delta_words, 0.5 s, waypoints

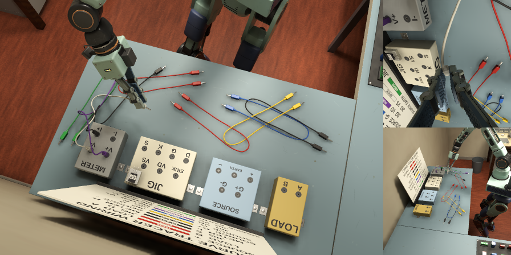R -160 824 339, 29 87 -39, 14 36 92, 11. Base. Camera 1772, -1 95 30, 100 1 0

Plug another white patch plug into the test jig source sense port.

R right 4 up 22 near 64 tipnear 4 ccw 21 tipleft 26 close 10
